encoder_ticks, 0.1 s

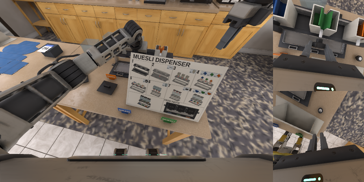R joints 119 57 -105 89 -74 100 6, 459 -330 1111, 0 0 -100, 44 -90 0, 12. L joints 68 3 -60 64 -143 77 38, 629 -11 956, 52 -12 -85, -22 -97 0, 40. Torso joints 430. Base. Head 0 54. Camera 113 0 1292, 58 0 -81, 0 -100 0
3407,2696,848,3064,1201,3183,2112,12,2817,2087,1360,2777,426,2927,2479,40,430,0,0,2048,2048,2667

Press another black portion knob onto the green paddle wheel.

3407,2696,848,3064,1201,3183,2112,12,2830,2067,1362,2728,431,2909,2461,30,430,0,0,2048,2048,2667
